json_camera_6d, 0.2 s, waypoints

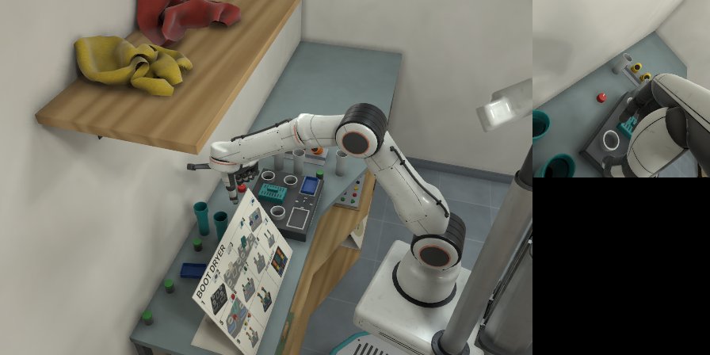R -97 40 1579, 8 74 67, 12 -68 73, 42, tips 22 22 177, 21 109 178, 9 61 105, -15 57 93, -30 55 85. Base. Camera 1283, -2 -74 -67
{"arm": {"position": [-0.097, 0.040, 1.579], "rotation": [-0.989, -0.021, 0.146, 0.122, -0.676, 0.727], "gripper": 0.042, "thumb": [0.022, 0.022, 0.177], "index": [0.021, 0.109, 0.178], "middle": [0.009, 0.061, 0.105], "ring": [-0.015, 0.057, 0.093], "little": [-0.030, 0.055, 0.085]}, "base": [0.000, 0.000, 0.000]}

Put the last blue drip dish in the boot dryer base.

{"arm": {"position": [-0.139, 0.067, 1.558], "rotation": [-0.994, 0.026, 0.105, 0.060, -0.674, 0.736], "gripper": 0.041, "thumb": [0.022, 0.023, 0.177], "index": [0.021, 0.109, 0.178], "middle": [0.009, 0.062, 0.106], "ring": [-0.014, 0.057, 0.094], "little": [-0.030, 0.056, 0.085]}, "base": [0.000, 0.000, 0.000]}
